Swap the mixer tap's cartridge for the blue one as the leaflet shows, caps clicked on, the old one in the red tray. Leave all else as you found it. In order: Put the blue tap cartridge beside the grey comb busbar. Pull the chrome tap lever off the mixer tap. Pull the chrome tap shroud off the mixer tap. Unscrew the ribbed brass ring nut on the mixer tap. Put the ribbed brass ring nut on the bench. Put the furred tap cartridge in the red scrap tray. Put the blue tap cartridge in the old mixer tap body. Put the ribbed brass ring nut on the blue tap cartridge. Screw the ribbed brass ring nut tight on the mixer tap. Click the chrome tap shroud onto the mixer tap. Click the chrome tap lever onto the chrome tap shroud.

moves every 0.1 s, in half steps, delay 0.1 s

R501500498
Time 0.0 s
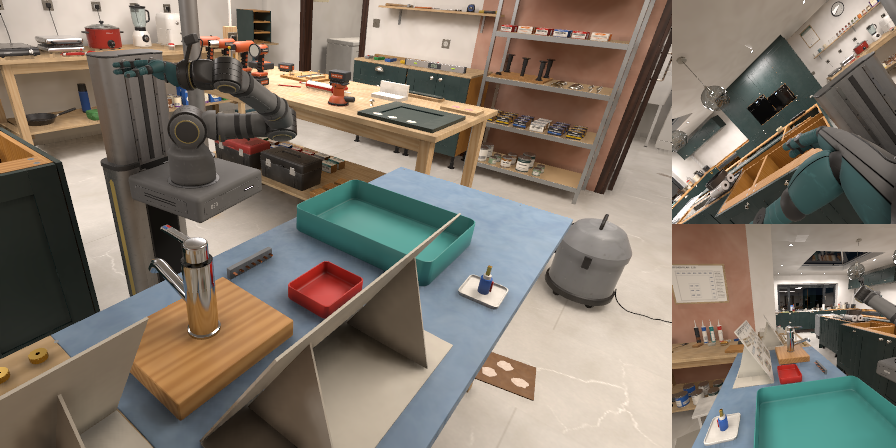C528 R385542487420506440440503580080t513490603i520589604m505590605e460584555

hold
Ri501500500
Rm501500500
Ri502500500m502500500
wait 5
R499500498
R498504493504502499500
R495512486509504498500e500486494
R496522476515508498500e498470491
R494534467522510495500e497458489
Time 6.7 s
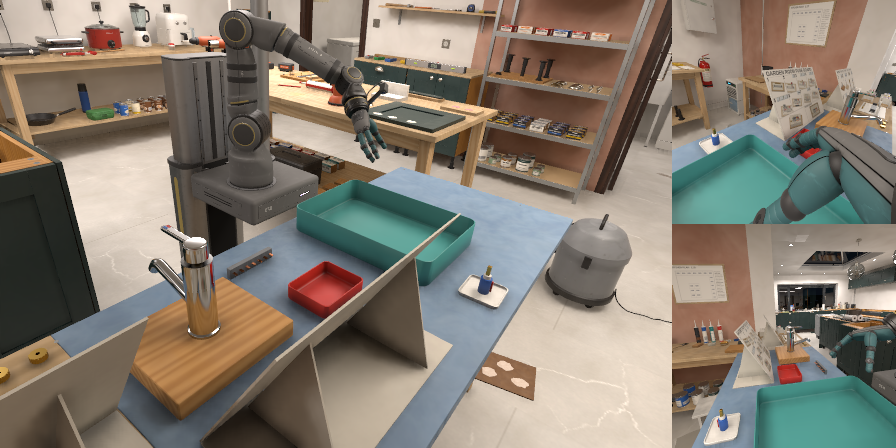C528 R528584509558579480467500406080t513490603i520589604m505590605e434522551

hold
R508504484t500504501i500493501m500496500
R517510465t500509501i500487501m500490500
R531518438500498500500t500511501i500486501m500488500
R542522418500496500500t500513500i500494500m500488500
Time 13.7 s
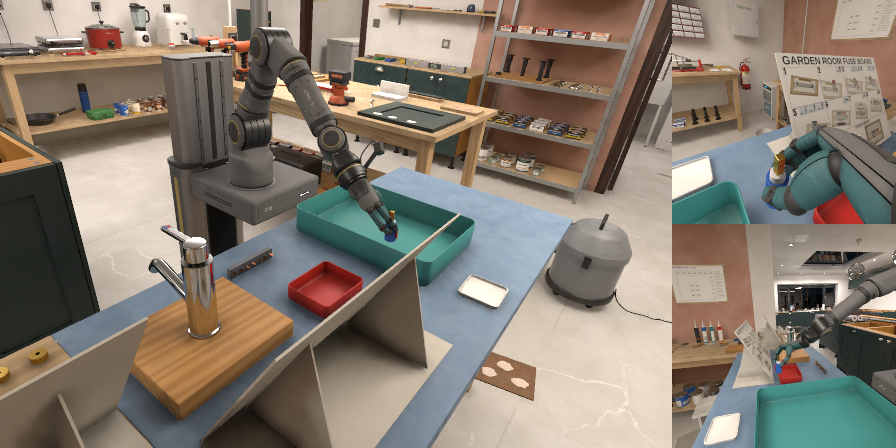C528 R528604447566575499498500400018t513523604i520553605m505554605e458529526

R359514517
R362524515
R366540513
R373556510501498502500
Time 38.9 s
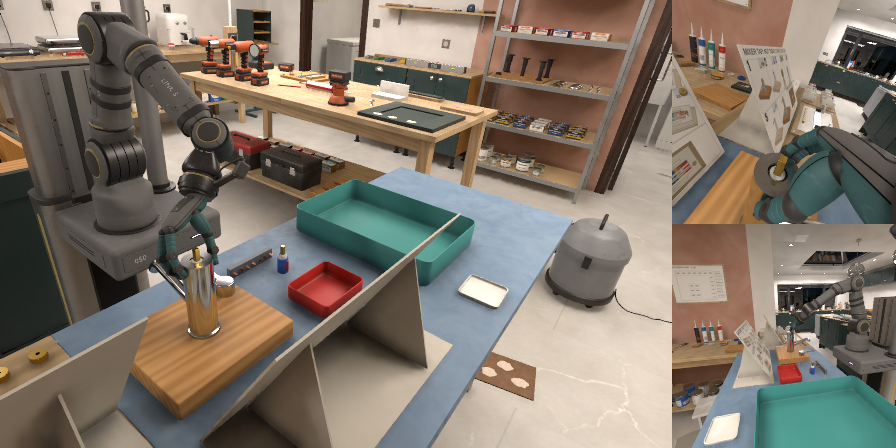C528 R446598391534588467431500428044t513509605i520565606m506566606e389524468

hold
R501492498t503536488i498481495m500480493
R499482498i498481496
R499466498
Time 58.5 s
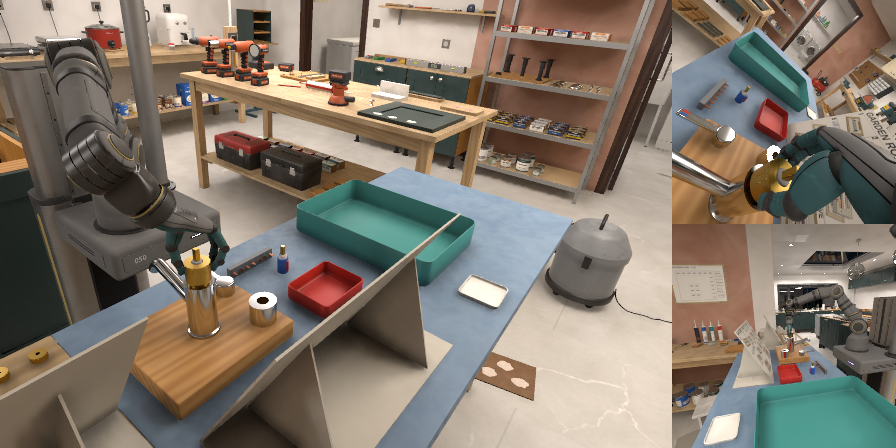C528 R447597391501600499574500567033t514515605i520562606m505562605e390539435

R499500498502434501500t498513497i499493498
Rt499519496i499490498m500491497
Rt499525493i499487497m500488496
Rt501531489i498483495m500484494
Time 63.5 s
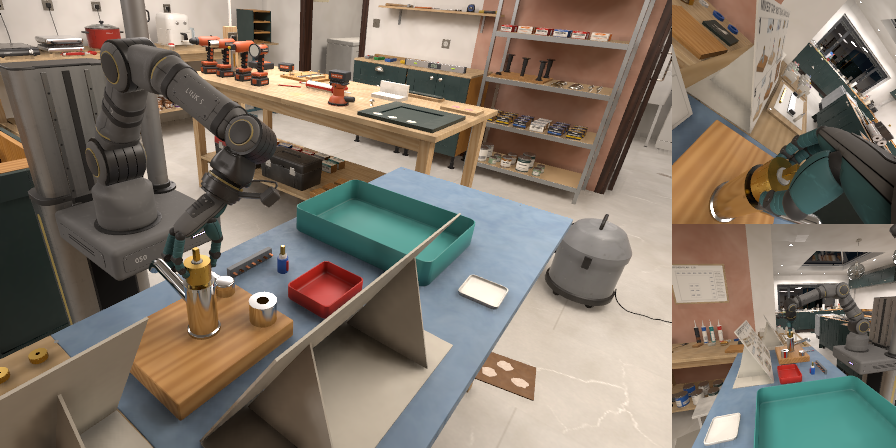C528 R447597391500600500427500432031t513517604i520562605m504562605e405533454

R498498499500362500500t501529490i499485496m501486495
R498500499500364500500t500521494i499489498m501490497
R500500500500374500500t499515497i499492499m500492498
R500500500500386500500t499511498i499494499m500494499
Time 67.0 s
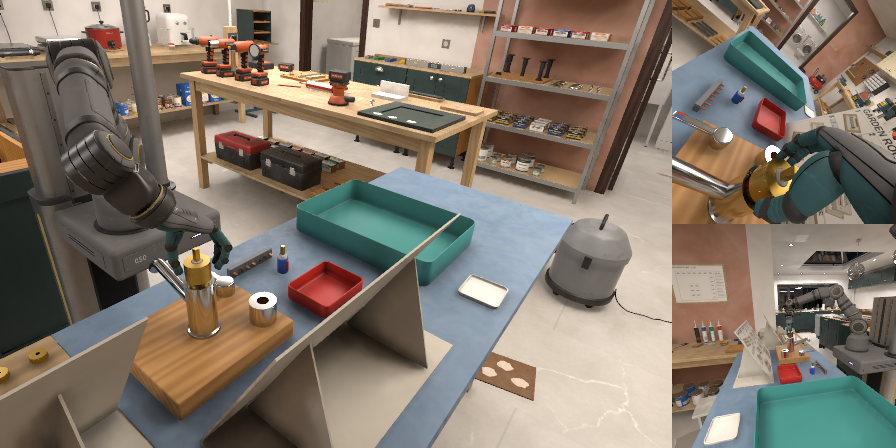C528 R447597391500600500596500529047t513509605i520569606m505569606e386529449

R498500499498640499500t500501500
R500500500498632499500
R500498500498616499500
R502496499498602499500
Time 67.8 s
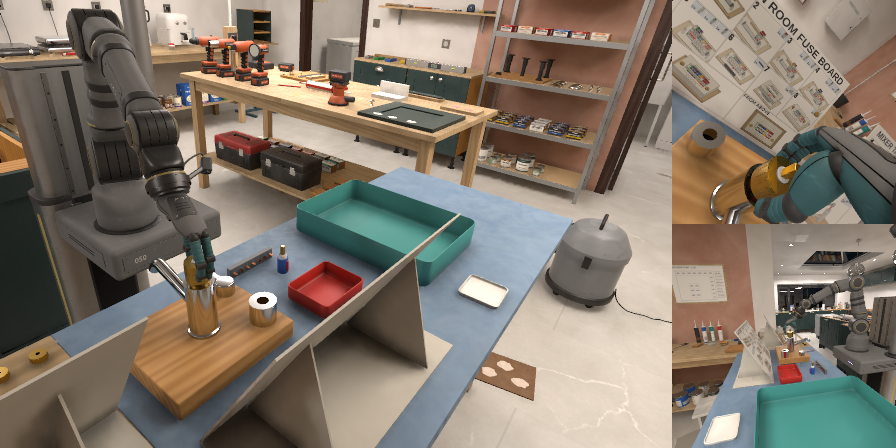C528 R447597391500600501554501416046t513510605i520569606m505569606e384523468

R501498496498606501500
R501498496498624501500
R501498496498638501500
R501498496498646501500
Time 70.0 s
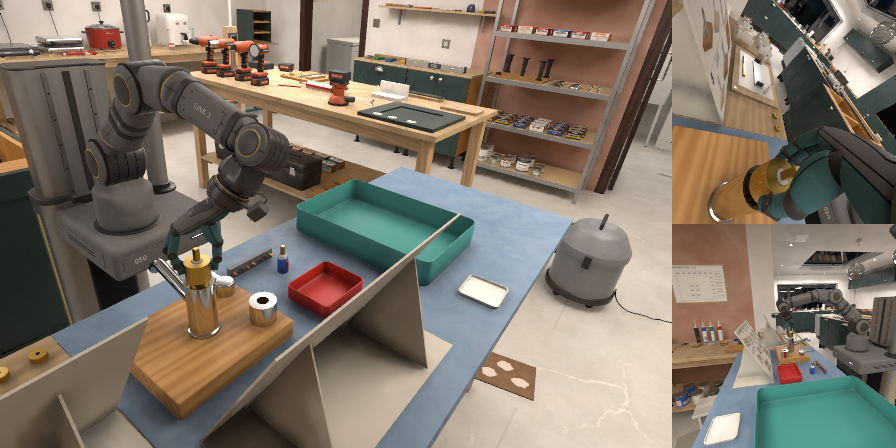C528 R447597391500600500402500479035t513515605i521563606m505563606e412541448

R500500500500440500500t504538484i498481494m500482492
R500498500500408500500t504538484i498480494m500481492
R501498498500384500500t503537484i498479494m500480492
R501498498500368500500t503535486i497480494m499481493
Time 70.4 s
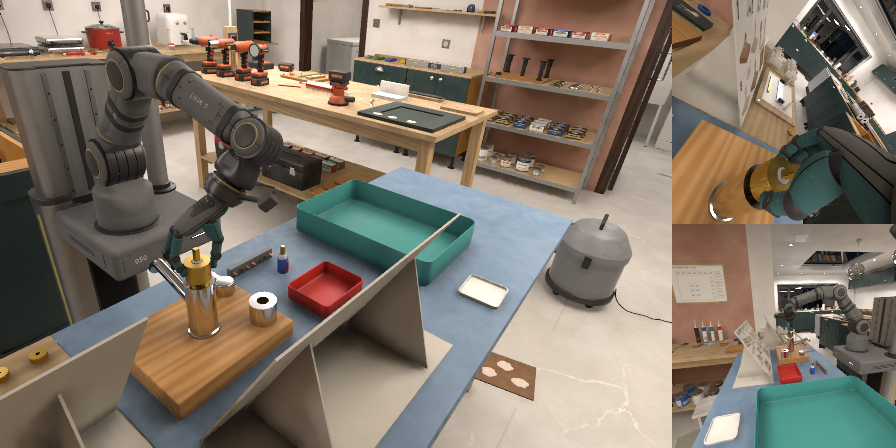C528 R447597391500600500421500439032t513517604i521562605m505562605e405533454

R501498498500362500500t502530490i497483496m499484495
R500498500500362500500t502524493i498487497m500487496
R500498500500364500500t501518495i499490498m501491497
R500498500500374500500t500513497i499492499m501493498
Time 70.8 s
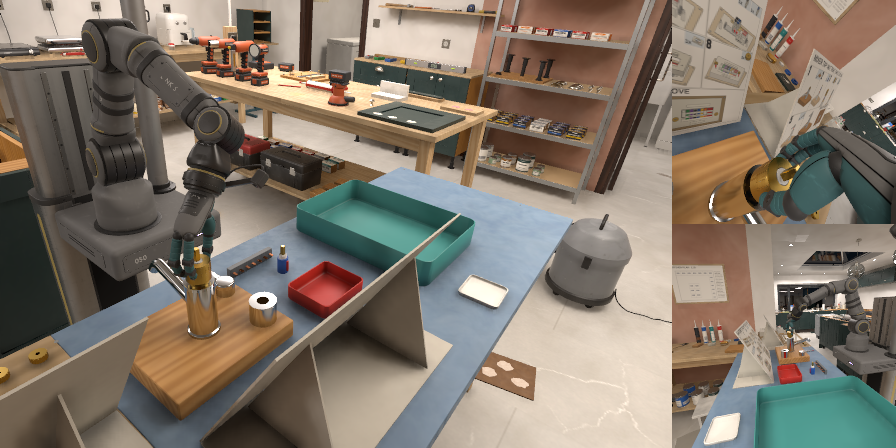C528 R447597391499600500478500402032t513517605i521562605m504562605e394526462

R500500500500386500500t499510498i499494499m501494499
R500500500501398498500i498492499m500493498
R500500500501404498500t500516496i498489498m500490497
R500498500501408498500t501525493i498485496m500485495
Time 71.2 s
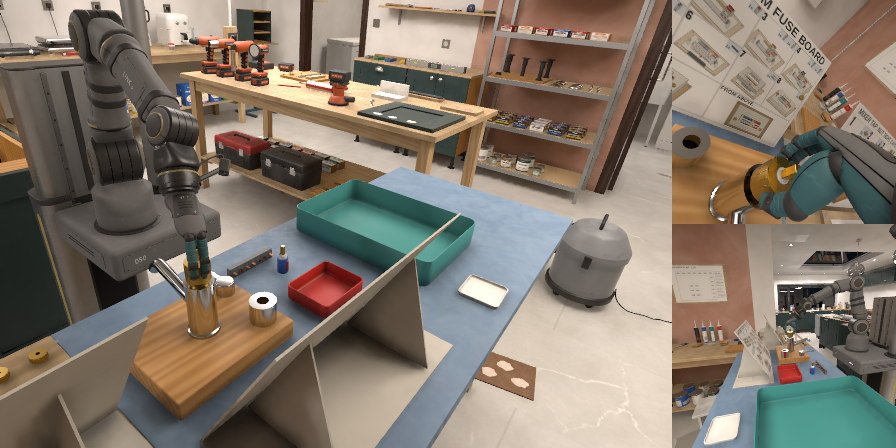C528 R447597391499600500543500410033t513516604i520563606m505563606e385523468

R500500500500408500500t503532489i498481495m500482494
R501498498501400498500t503533488i498480494m500481493
R502498499502390499500t503532488
R502498499503378497500t502530490i497482495m500482494
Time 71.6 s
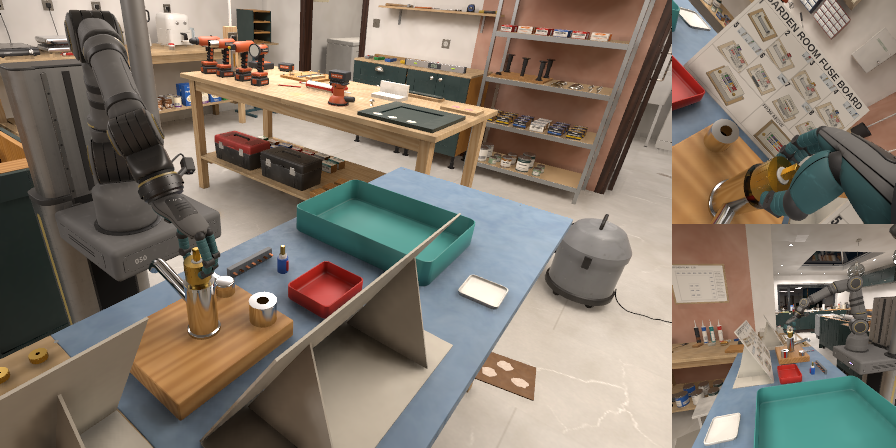C528 R447597391499600499588501452032t513517604i521562605m505562605e384524464

R502498501503368497500t502527491i497484496m500485495
R502498501503362497500t501523493i498486497m500487496e513544388
R502498501502360499500t501519495i498489498m500489497
R502498501502360499500t501516496i499491498m500491497
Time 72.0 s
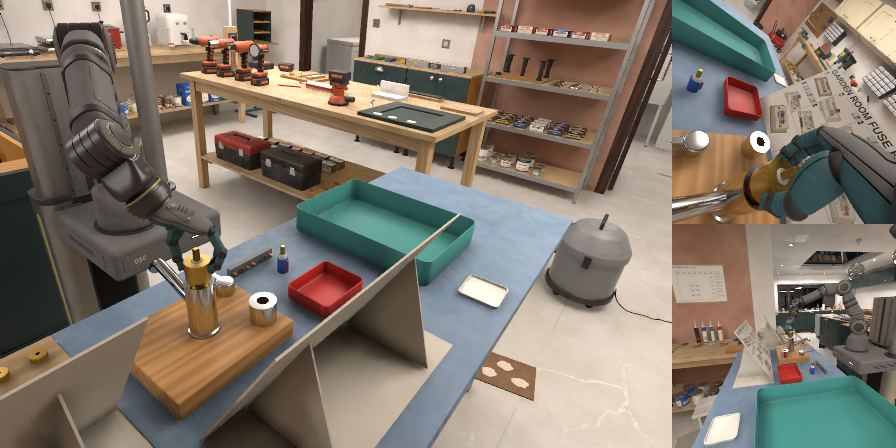C528 R447597391500600499596500527033t512516604i521561605m505562605e386530447

R500498500502362501500t502514497i499493499m500492498
R500498500502382501500m500493498
R500498500500408500500t501516497i499492499m500492498
R500500500500444500500t501522494i498488497m500489496
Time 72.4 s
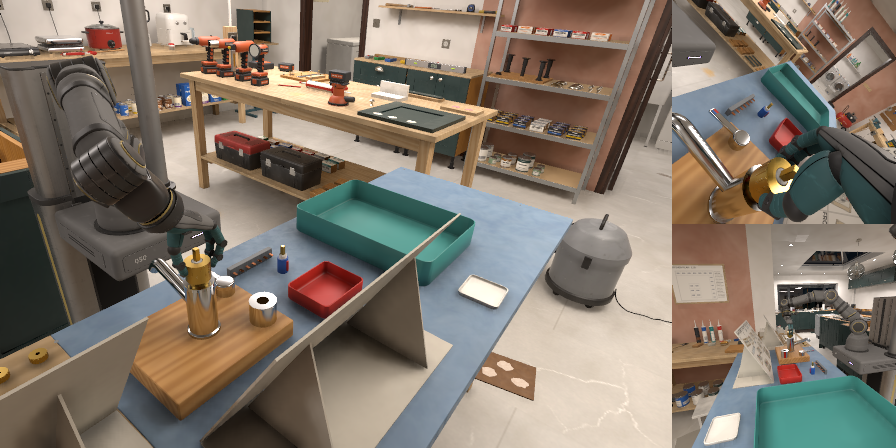C528 R447597391500600500560500580033t513515604i521562606m505562605e391540434

R498500499500472500500t502527493i498486497m500487496
hold
R498498499t502527492
Rt501525493
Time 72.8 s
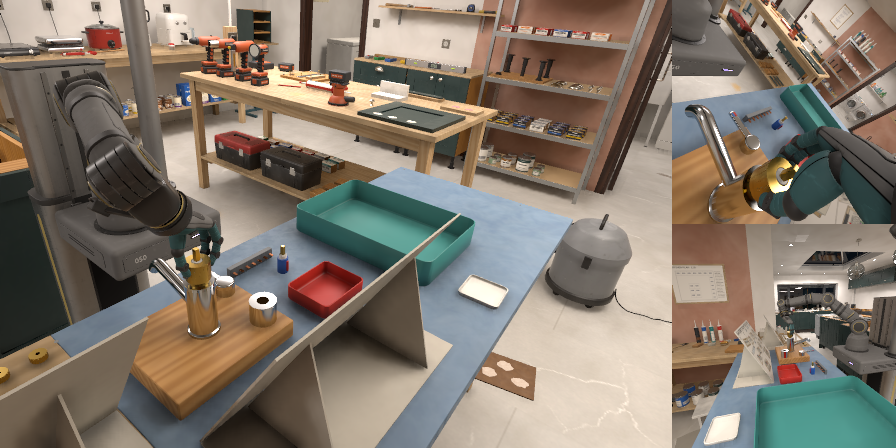C528 R447597390500600500544500590032t513516605i521562606m505562605e395545430

Rt501522494i498488497m500488496
R500498500500502500500t501514497i499493498m500493498
R500498500500506500500t500502500i500499500m500499500
R500498500500516500500t500499500i500501500m500501500
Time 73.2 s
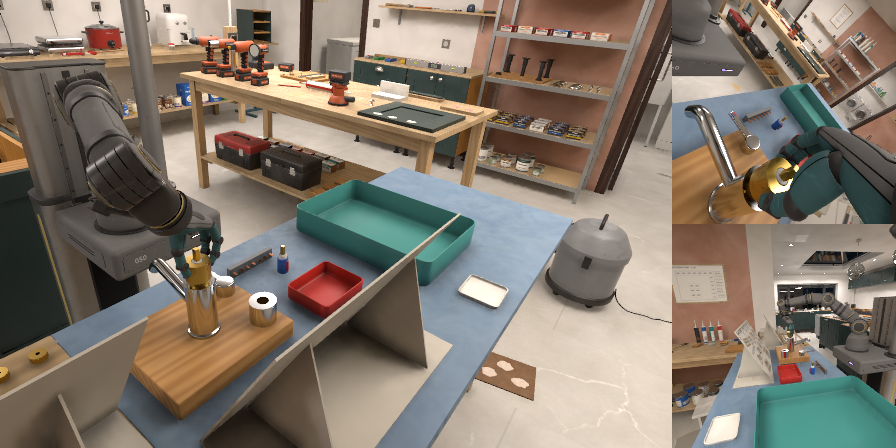C528 R447597391500600500545500589033t513516605i521562605m505562605e395545430

R500500500500528500500t500499500i500502500m500501500
R500500500500544500500t501499500i500502500m500502500
R500500500500562500500t501498500i500502500m500502500
R500498500500584500500t501495500i499506500m500506500
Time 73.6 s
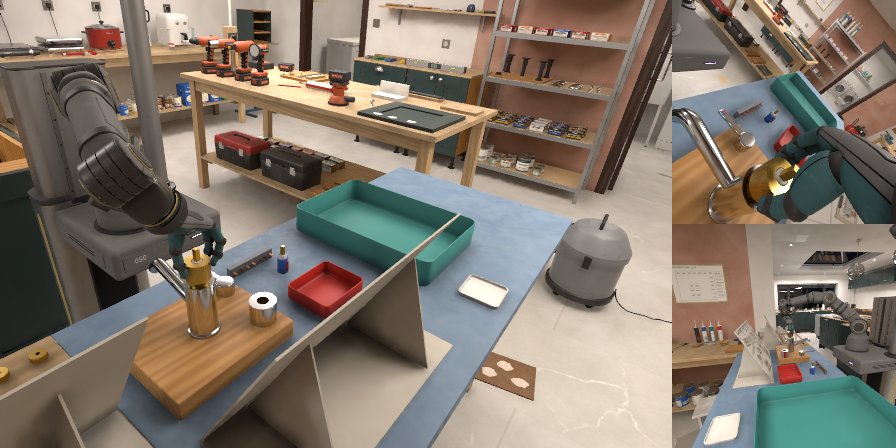C528 R447597391500600500560500580038t512513605i521564606m505564606e393543432

R500498500500610500500i499505500m500505500
R500498500500632500500t500497500i499503500
R498498499498644499500
R498498499498646499500t500501500
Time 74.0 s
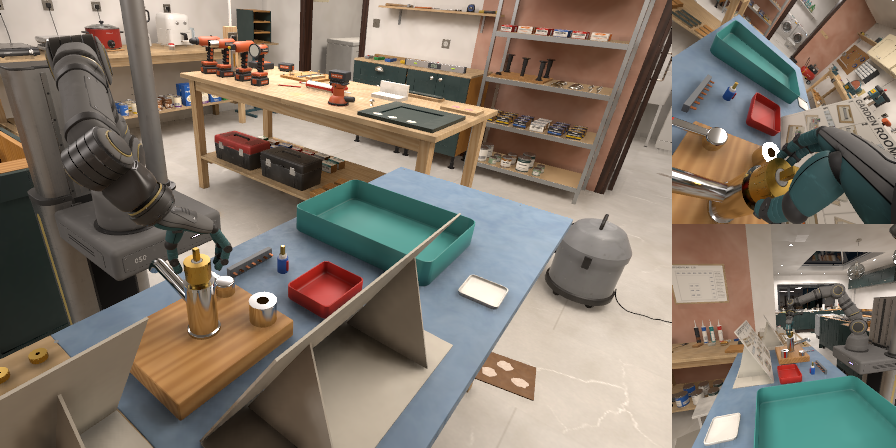C528 R447597391500600500596500529047t513509605i520569606m505569606e387532444

R498498499498640499500
R498500499499632498500m500499500
R500500500498618499500
R502498501498604499500
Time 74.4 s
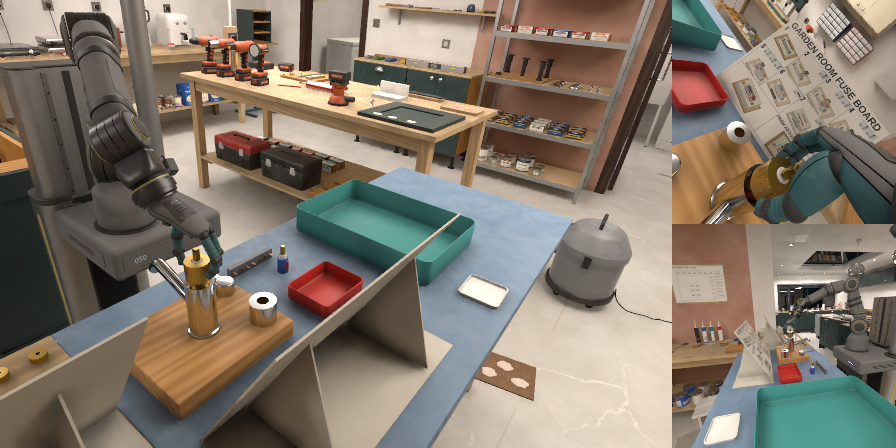C528 R446597391499600500583501444046t513510605i520569606m505569606e384524465

R504498501498594499500
R504498499498592499500
R504498499498594499500
R503496497498598499500
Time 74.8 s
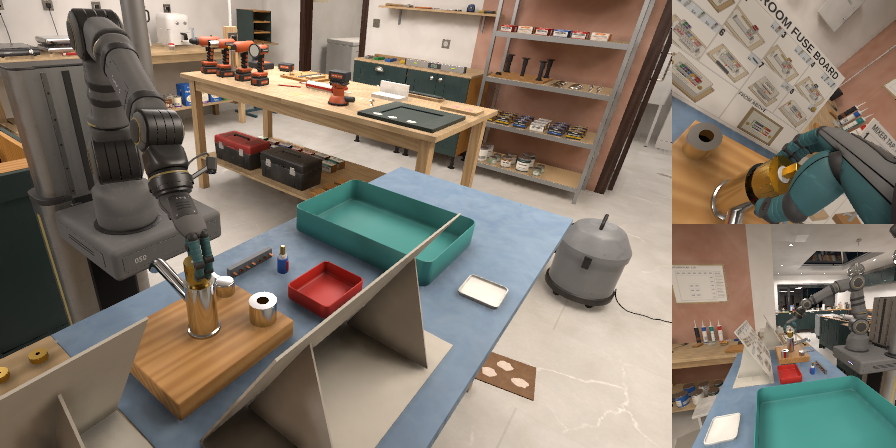C528 R447597391500600501542501409046t513510605i520569606m505568606e384523468

R503496497498612501500
R502496494498628501500
R502498494498642501500
R501498496498648501500
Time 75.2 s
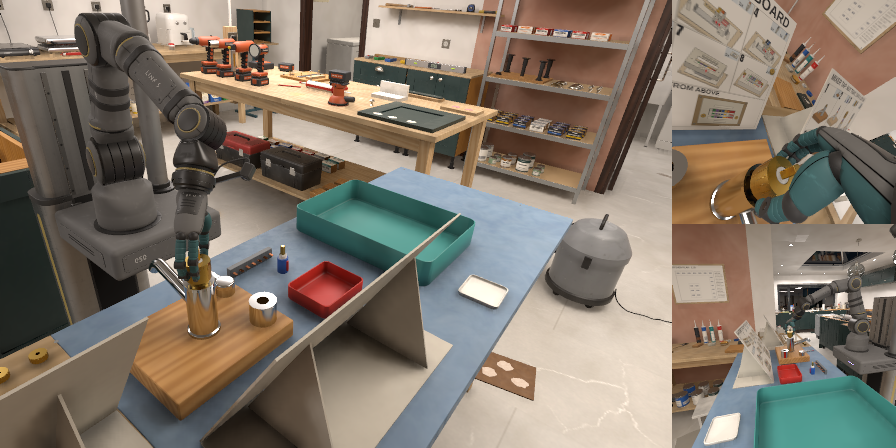C528 R447597391501600501474501403046t513510605i520569606m505568606e392525463

R501500498499650504500
R500500500499648504500
R501502502501630502500
R501502502501604502500
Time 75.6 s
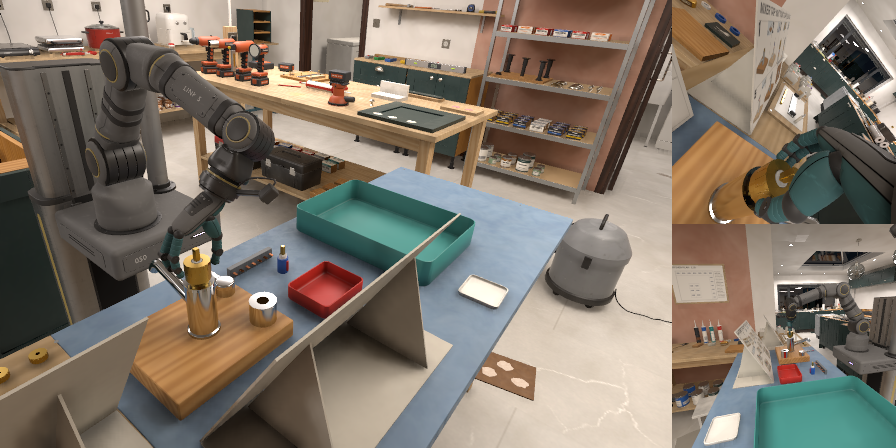C528 R447596390500600500415500447046t513510605i520569606m505568606e404532454

R501502502501566502500
R499500502501534502500
hold
hold
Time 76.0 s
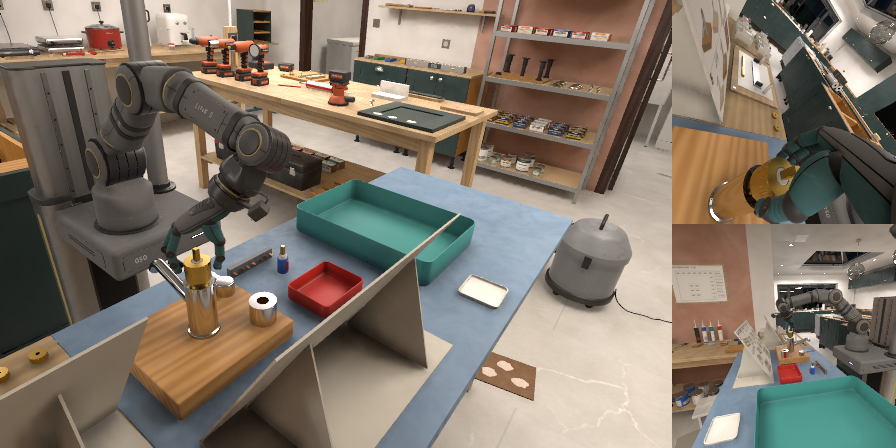C528 R447597391499600500402499483046t513510605i520569606m505568606e413542447

hold
R501500498t500501500i500499500m500498500
R501500498501498498500t500505500i500495500m500494500
R499500498501496498500
R498500499500494500500i500495500m500494500
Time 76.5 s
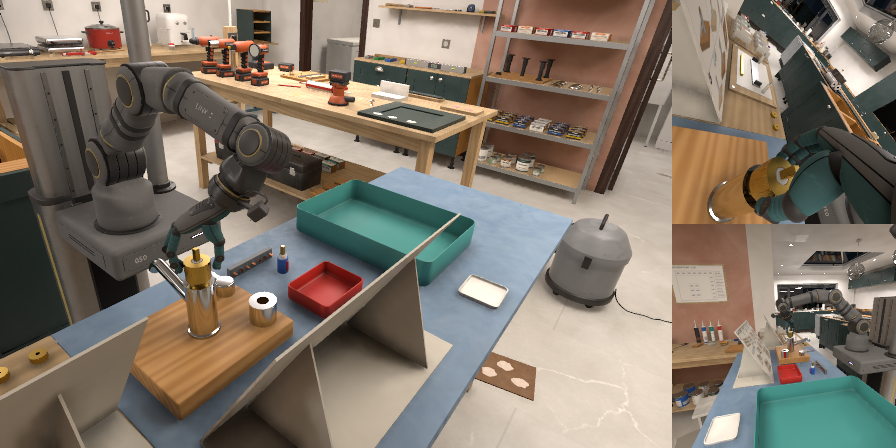C528 R447597391499600500402499482040t513512605i520566606m505565606e413542447

R498500499500494500500t499504500i500494500m500499500
R500500500500488500500t500507499i500496499m500496498
R501498498500468500500t501524494i499489498m500488496
R501498498500440500500t504538485i498482494m499481492
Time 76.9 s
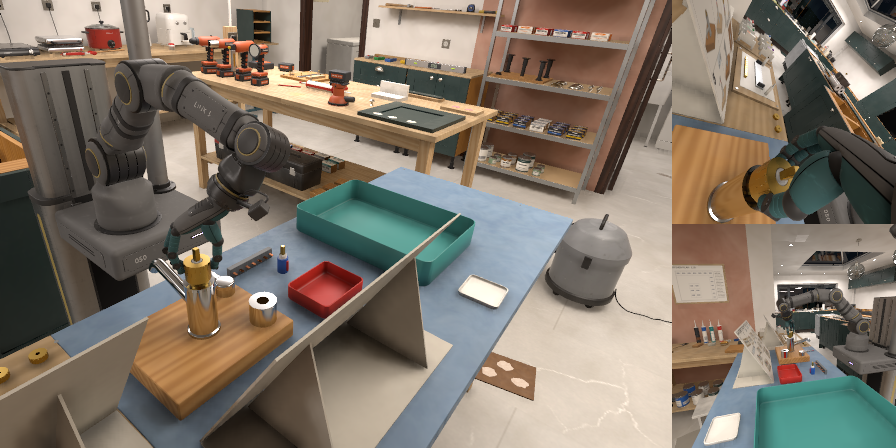C528 R447597391499600500403500478035t513515605i520563606m505563605e412541448

R501496498500408500500t504541481i498479493m499479491
R499496498500384500500t505541481i497477493m499478491
R498494499500368500500t504539483i497479494
R498494499498362499500t503535486i497481495m501480493
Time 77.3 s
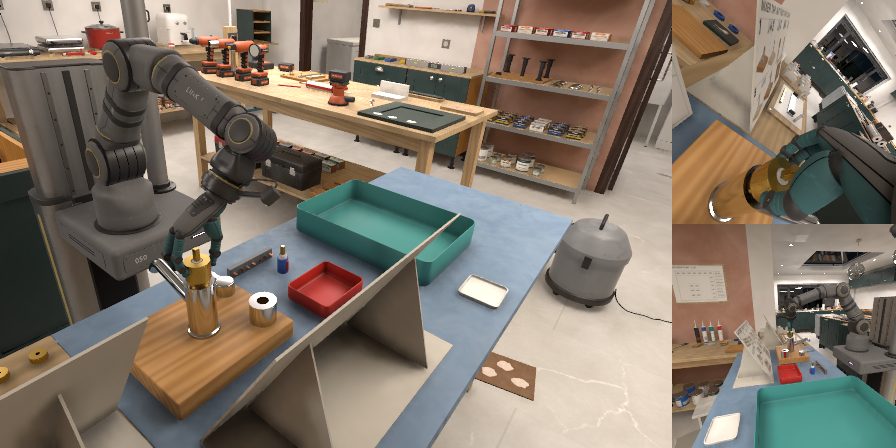C528 R447597391499600500427500432031t513517604i520562605m504561605e405533454

R498494499500362500500t502530489i499484496m501484495
R500494500501364498500t500523493i499488497m501488496
R500494500501374498500t499516496i499492498m500491497
R500494500501386498500t499512497i498494499m501493498
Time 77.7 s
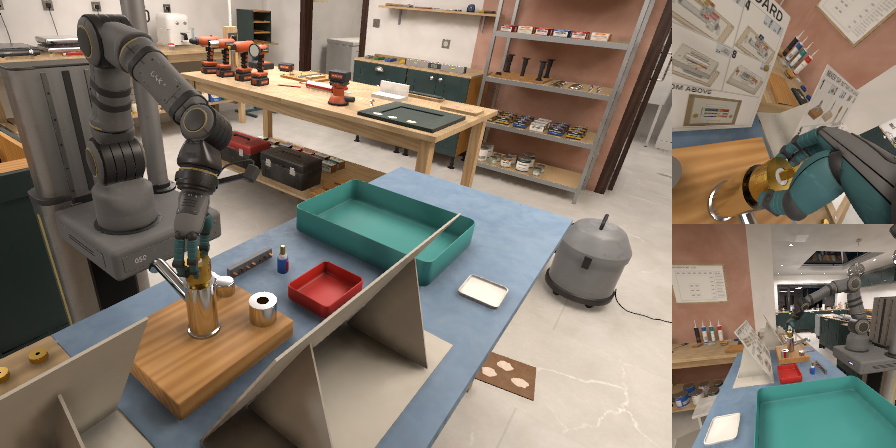C528 R447597391499600501507501400033t514517604i521562605m505562605e388524466

R500494500499398498500t498507499i499495500m501495499
R501494498498404499500t498509498i499493499m501493498
R501494498499408498500t499516496i499489498m500489497
R501496498501408498500t501526492i498484496m500484494
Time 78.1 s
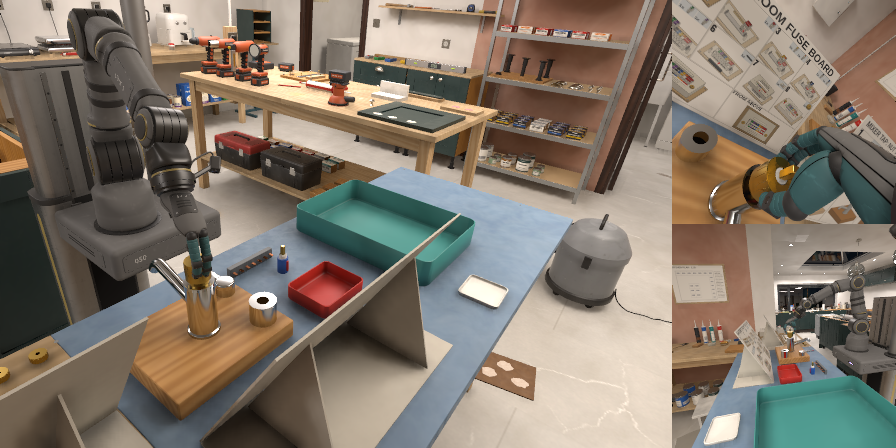C528 R447596391499600499560500420033t513517604i521563606m505563606e384523468

R501494498501400498500t502531489i498481495m500481493
R502494499502390499500t502532489
R502494499503378497500t502531489i497481495
R502494501503368497500t502529490i497483496m499482494e511532404
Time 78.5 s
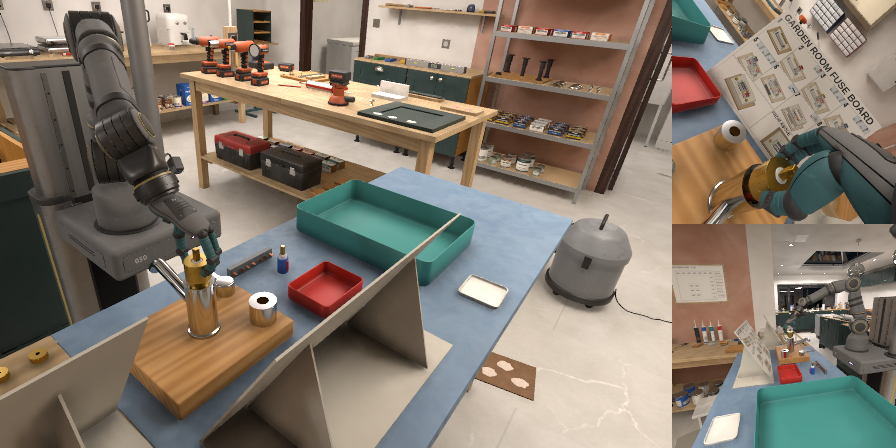C528 R447596390498600499592501460032t513517604i522562605m506562606e384524464

R502494501503362497500t502526492i497485496m499485495
R502494501503360497500t502521494i498488497m499488496
R500496500502360499500t501517496i498491498m500490497
R501500498502362499500t501514497i498492499m501492498
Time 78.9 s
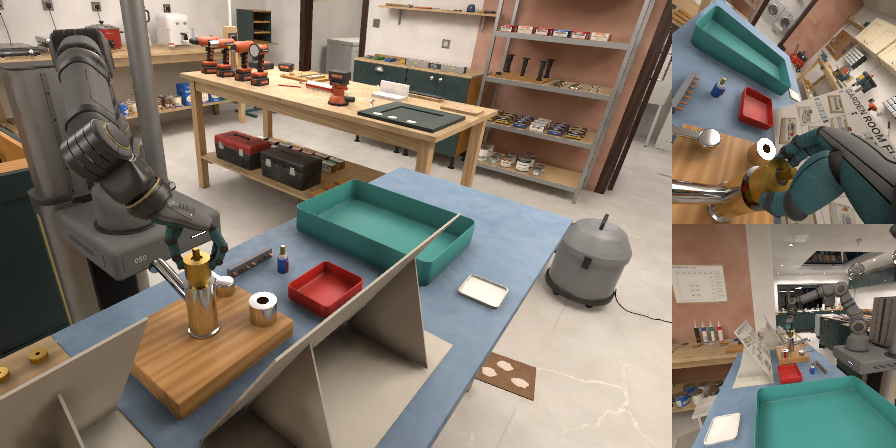C528 R447595391500600499593500537032t513516604i521562605m505562605e387530448

R501502498502382501500t501513497i498493499
R501502498502408501500t501514497
R500500500502442501500t501517496i498491498m500491497
Rt502524494i498487497m499488496
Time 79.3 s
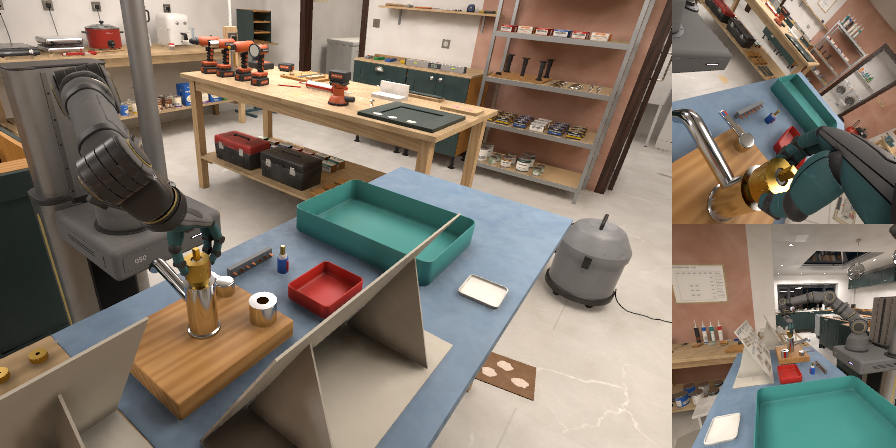C528 R447596390501600500551500586033t513516604i520562606m506562606e393543433

Rt503528492i498485496m499486495
Rt502523494i498488497m500488496
Rt502520495i499489498m501489497
hold
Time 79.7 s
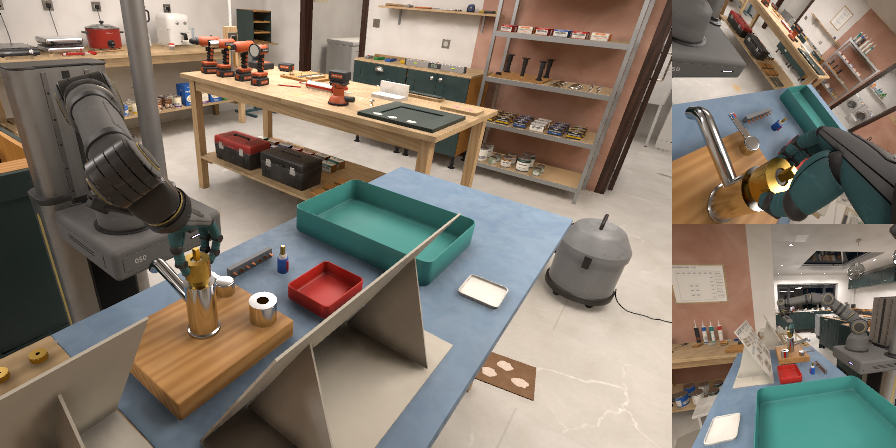C528 R447596390501600500544499590033t513516604i520562605m505561605e395546431

Ri499490498m500490497
Rt501519496
R499498502t501518496m500491497
Rt501517496i498491498
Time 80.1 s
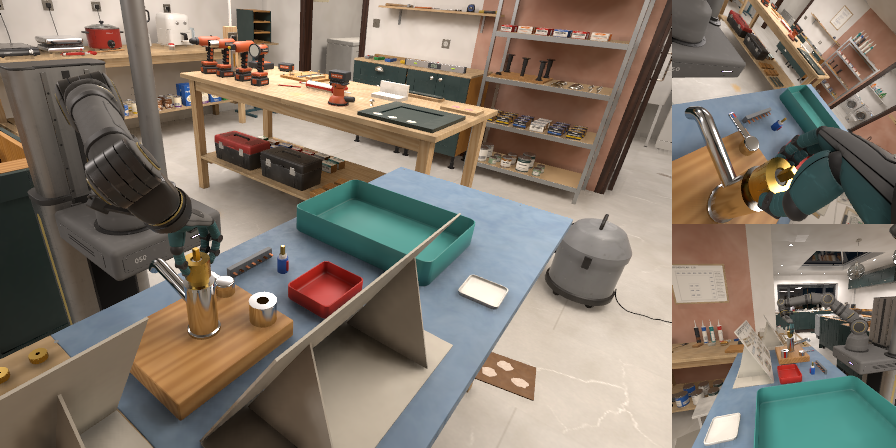C528 R447596390500600501544499590033t513516604i521562606m505562606e395546431

hold
hold
R500490500
R500476500
R500456500
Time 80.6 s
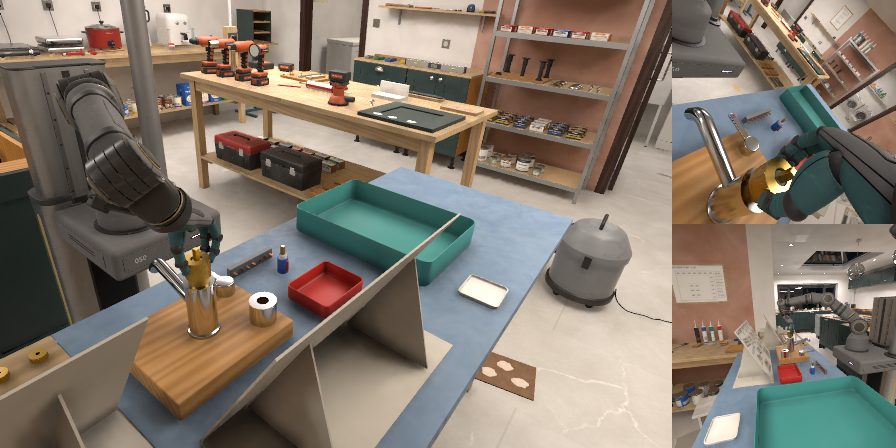C528 R447595391500600500544499590033t513516604i520562605m505561605e395545431

R500438500500502500500
R500426500500506500500
R494422498500514500500t501519496i498490498
R475434491500522500500t502521495i498489498m500490497
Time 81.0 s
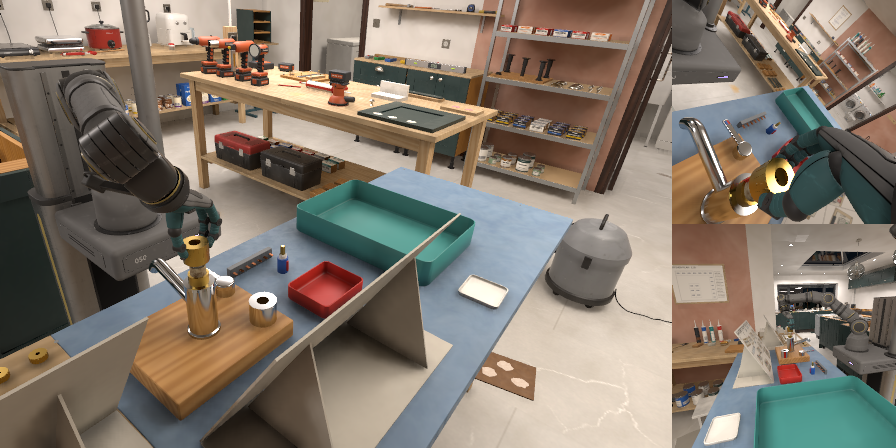C528 R447587391501600500545499589033t513516604i520562605m505561605e396545431

R453450483500530500500t502523494i498488497m500489496
R428470475500540500500t502524493m500488496
R411488468500550500500
R407510467500558500500
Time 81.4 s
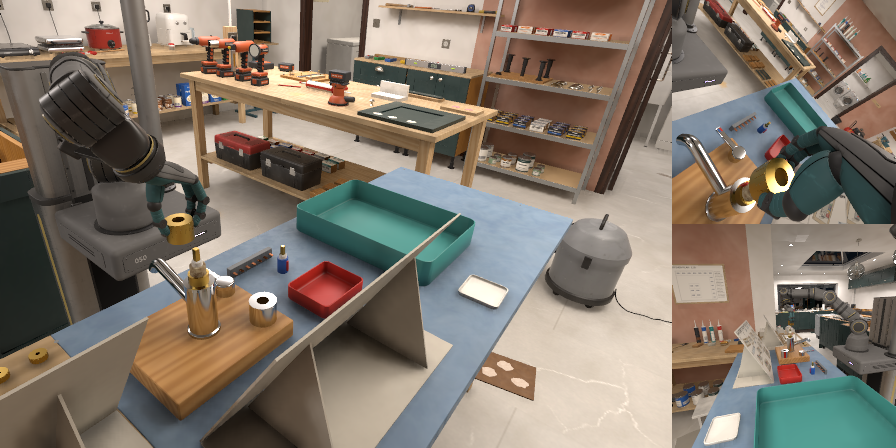C528 R441577389501600500558500581033t513516604i520562605m505561605e391541433

R413532469500562500500
R432558476500566500500
R453580483500566500500
R473596491500564500500
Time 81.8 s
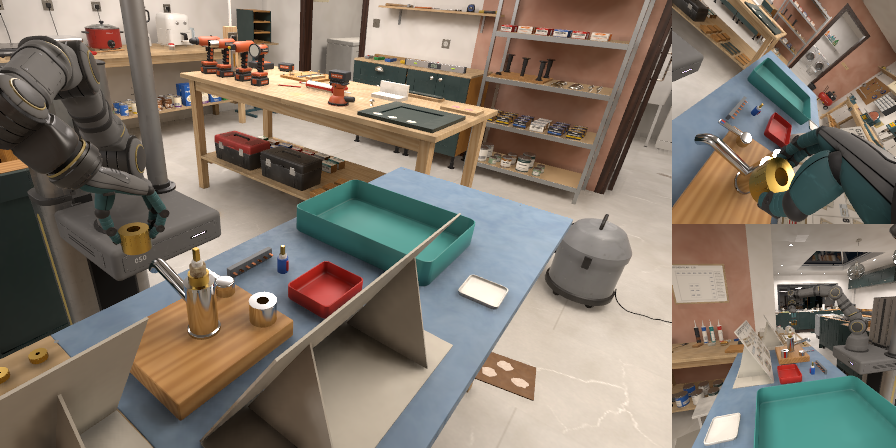C528 R426581383501600500583499556033t514516604i520562605m505561605e382534440

R486608496500560500500
R496616499499550502500
R498622499499540502500
R500616500499524502500
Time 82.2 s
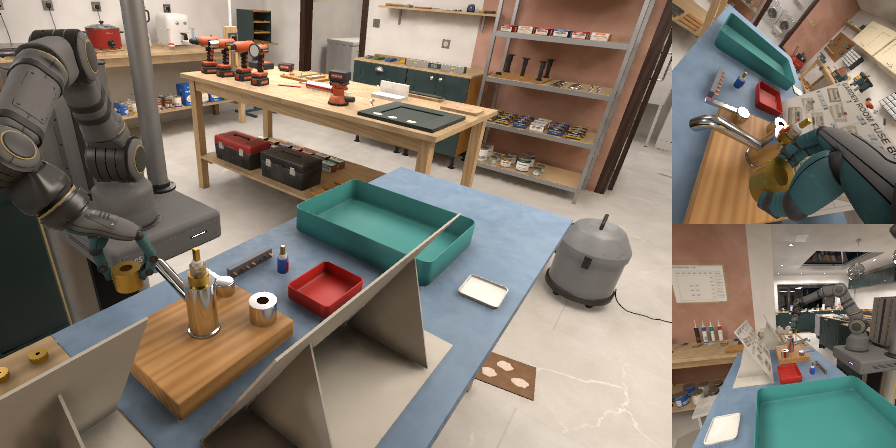C528 R423599382501600500597499524033t514516604i520562605m505561605e380530445

R500604500500514500500
R502582501
R502560501
R502534501
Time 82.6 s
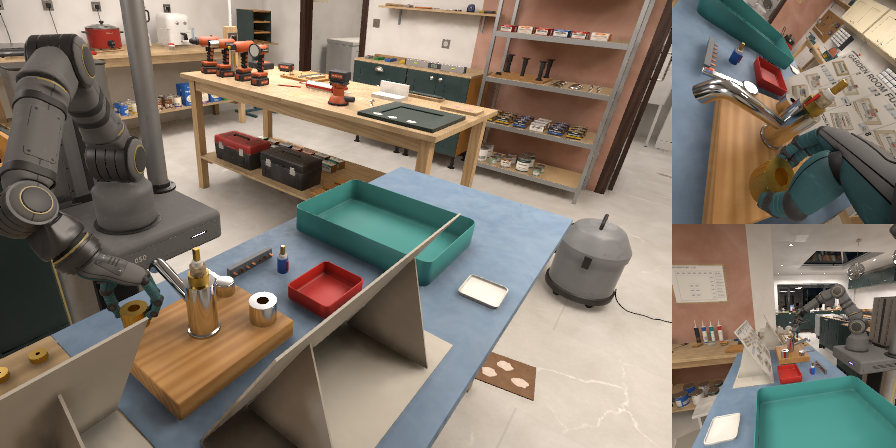C528 R423617382501600500599499513033t514516604i520562605m505561605e380533442

hold
hold
R500500500
hold
hold
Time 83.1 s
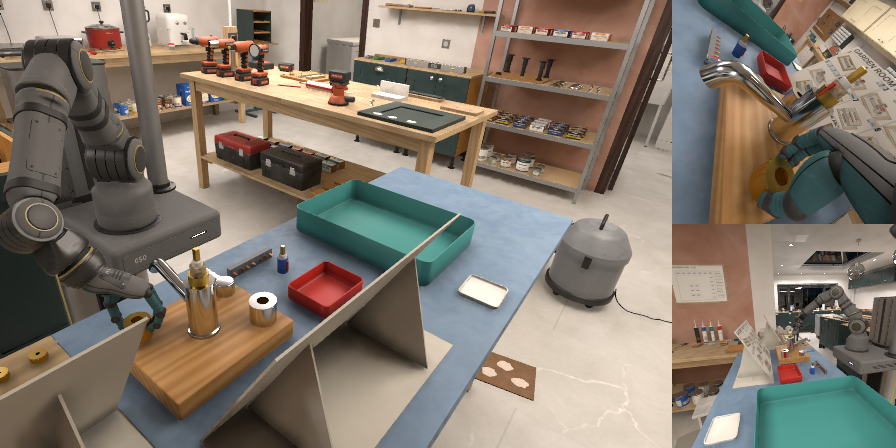C528 R423622382500600500599500513033t514516604i520562605m505561605e380534440

R500500500
R500504500
R500508500
R500512500
R500512500
R502512501
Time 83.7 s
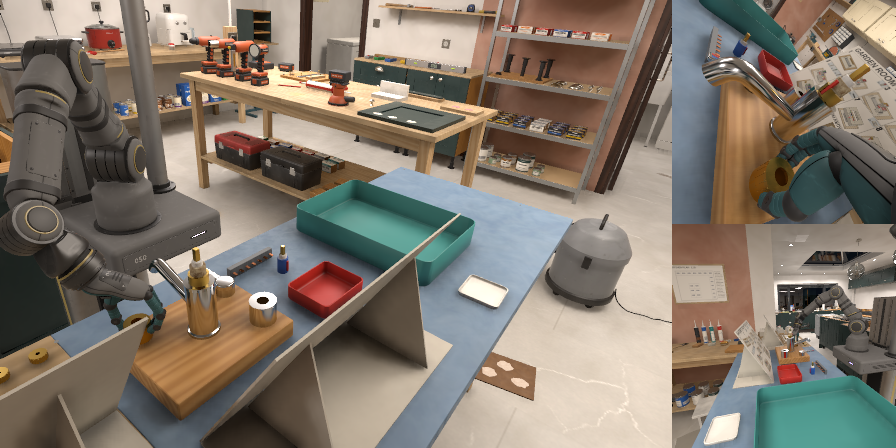C528 R423623382501600500599499513033t514516604i520562605m505561605e380534439

R501510498
R501510498
R500498500
hold
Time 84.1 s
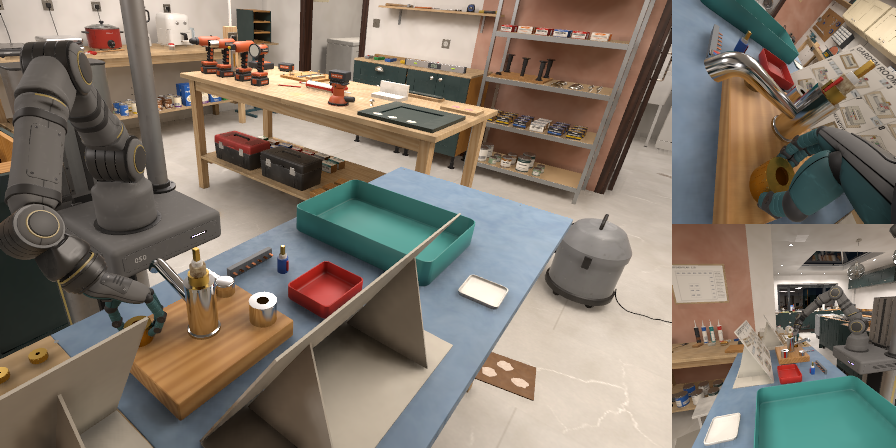C528 R423624382501600500599499513033t514516604i520562605m505561605e380535439

hold
hold
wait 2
R501500498t500515497i499492498m500493498
Rt500502500i500499500m500499500
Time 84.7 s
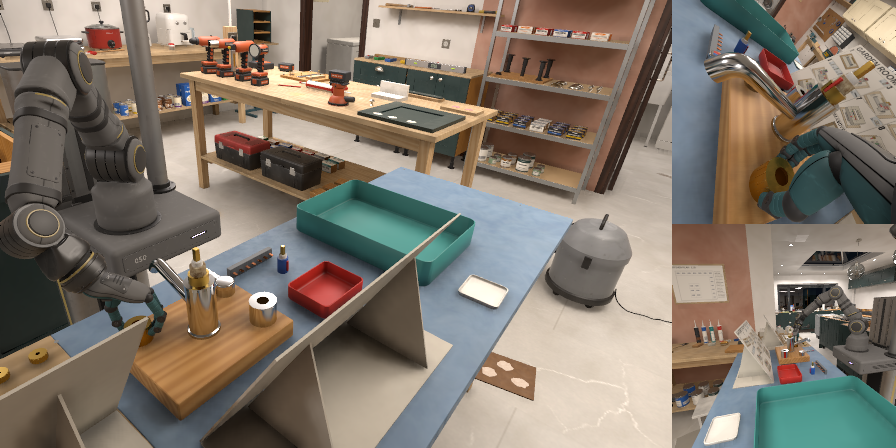C528 R423624382500600500599500513033t514516604i520562605m505561605e380534439

Rt500499500i500501500m500501500
Rt500499500i500501500m500501500
Rt500498500i500502500m500502500
Rt500498500i500502500m500502500
Rt500493500i499507500m500508500
Rt499491500i499510500m500510500
